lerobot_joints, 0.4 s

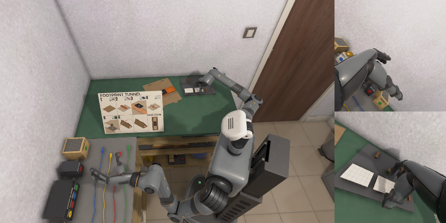R joints -33 66 44 103 -135 81 -121, 381 -631 889, 7 1 -100, 32 -95 1, 36, tips 17 11 113, 27 82 115, 6 44 74, -13 40 66. L joints 22 16 7 138 -6 -69 104, 559 304 1225, 90 -44 5, -43 -90 -5, 96, tips 17 13 122, 29 -106 123, 6 -107 125, -18 -107 121. Torso joints 571. Base. Camera 161 502 2026, 26 -56 -79, -92 -40 -2
{"right_j1.pos": -33.3, "right_j2.pos": 66.4, "right_j3.pos": 44.0, "right_j4.pos": 103.2, "right_j5.pos": -135.2, "right_j6.pos": 80.7, "right_j7.pos": -120.9, "right_grip.pos": 38, "right_thumb_x.pos": 17.2, "right_thumb_y.pos": 10.6, "right_thumb_z.pos": 113.0, "right_index_x.pos": 27.0, "right_index_y.pos": 82.0, "right_index_z.pos": 114.9, "right_middle_x.pos": 5.6, "right_middle_y.pos": 44.2, "right_middle_z.pos": 74.4, "right_ring_x.pos": -13.1, "right_ring_y.pos": 40.4, "right_ring_z.pos": 66.3, "left_j1.pos": 22.4, "left_j2.pos": 15.7, "left_j3.pos": 6.9, "left_j4.pos": 138.4, "left_j5.pos": -6.4, "left_j6.pos": -69.4, "left_j7.pos": 104.4, "left_grip.pos": 100, "left_thumb_x.pos": 16.9, "left_thumb_y.pos": 12.6, "left_thumb_z.pos": 122.0, "left_index_x.pos": 29.1, "left_index_y.pos": -106.0, "left_index_z.pos": 123.5, "left_middle_x.pos": 5.6, "left_middle_y.pos": -106.9, "left_middle_z.pos": 124.6, "left_ring_x.pos": -18.0, "left_ring_y.pos": -107.0, "left_ring_z.pos": 121.0, "t1.pos": 570.7, "forward.pos": 0.0, "left.pos": 0.0, "turn_left.pos": 0.0}

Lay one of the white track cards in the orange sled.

{"right_j1.pos": -33.0, "right_j2.pos": 65.7, "right_j3.pos": 41.1, "right_j4.pos": 102.8, "right_j5.pos": -136.6, "right_j6.pos": 78.5, "right_j7.pos": -119.5, "right_grip.pos": 38, "right_thumb_x.pos": 17.3, "right_thumb_y.pos": 10.5, "right_thumb_z.pos": 113.5, "right_index_x.pos": 27.0, "right_index_y.pos": 82.0, "right_index_z.pos": 115.3, "right_middle_x.pos": 5.6, "right_middle_y.pos": 44.1, "right_middle_z.pos": 73.9, "right_ring_x.pos": -13.3, "right_ring_y.pos": 39.9, "right_ring_z.pos": 65.8, "left_j1.pos": 22.4, "left_j2.pos": 15.7, "left_j3.pos": 7.0, "left_j4.pos": 138.4, "left_j5.pos": -6.3, "left_j6.pos": -69.4, "left_j7.pos": 104.4, "left_grip.pos": 100, "left_thumb_x.pos": 16.8, "left_thumb_y.pos": 12.6, "left_thumb_z.pos": 122.0, "left_index_x.pos": 29.1, "left_index_y.pos": -105.9, "left_index_z.pos": 123.5, "left_middle_x.pos": 5.6, "left_middle_y.pos": -106.9, "left_middle_z.pos": 124.6, "left_ring_x.pos": -18.0, "left_ring_y.pos": -107.0, "left_ring_z.pos": 121.0, "t1.pos": 570.7, "forward.pos": 0.0, "left.pos": 0.0, "turn_left.pos": 0.0}
